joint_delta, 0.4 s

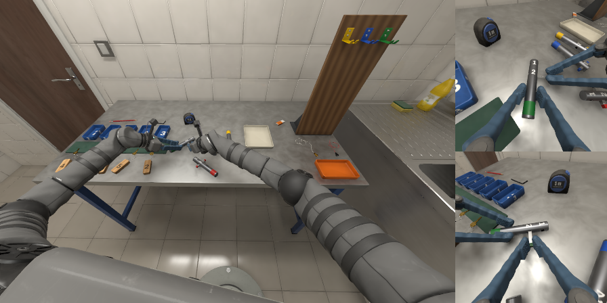R joints 62 -12 -78 55 -148 44 6, 633 313 21, 46 63 -62, 81 -59 0, 6. L joints 20 59 -22 92 -109 56 -48, 617 386 24, 61 -46 -65, -60 -80 1, 24. Head 11 46. Camera 99 15 578, 68 13 -72, 19 -98 0

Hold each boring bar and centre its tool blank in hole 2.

R513453503410549468460494 L500501500501500501501489 E500500
